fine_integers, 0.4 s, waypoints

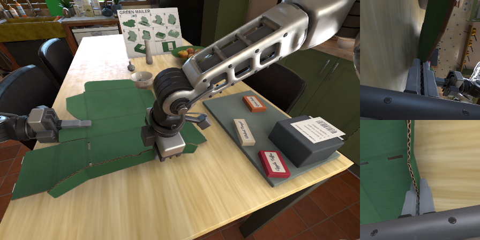R 367 -25 65, 17 21 -96, -96 -17 -21, 2. L 527 171 68, 5 -98 -21, -21 -22 95, 2. Base. Head -15 42. Camera 121 -21 398, 72 -19 -67, -26 -97 0
36703,-2498,6466,-22137,18205,-17,225,52726,17081,6762,17851,-1528,2010,219,0,0,0,-2621,7346

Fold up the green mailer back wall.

36756,-2089,5212,-22535,18571,-668,0,51522,16905,6517,17306,-6065,6202,0,12,0,0,-2619,7341
